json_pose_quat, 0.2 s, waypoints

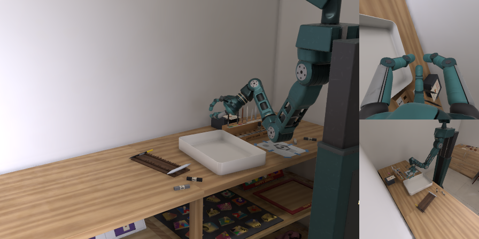R 611 67 180, 79 37 -48, 58 -69 42, 22, tips 0 -19 153, 17 10 153, -16 9 152. Base. Camera -958 1201 747, 82 -49 -30, -51 -86 0
{"arm": {"position": [0.611, 0.067, 0.180], "rotation": [0.016, 0.768, 0.391, 0.508], "gripper": 0.022, "thumb": [0.000, -0.019, 0.153], "index": [0.017, 0.010, 0.153], "middle": [-0.016, 0.009, 0.152]}, "base": [0.000, 0.000, 0.000]}

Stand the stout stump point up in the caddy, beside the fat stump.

{"arm": {"position": [0.584, 0.121, 0.164], "rotation": [-0.048, 0.812, 0.355, 0.460], "index": [0.017, 0.009, 0.153]}}
